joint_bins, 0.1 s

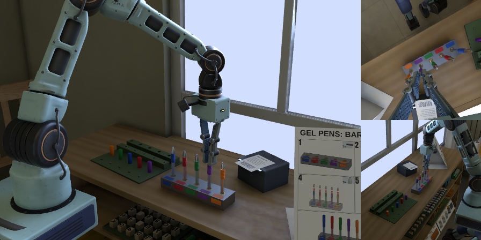R joints -6 27 -45 107 23 56 148, 429 -227 139, 0 0 -100, 29 96 0, 10. Torso joints 284. Camera -509 -759 644, 78 52 -34, 56 -83 -1

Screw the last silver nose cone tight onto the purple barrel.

128 128 128 128 128 128 128 1 128
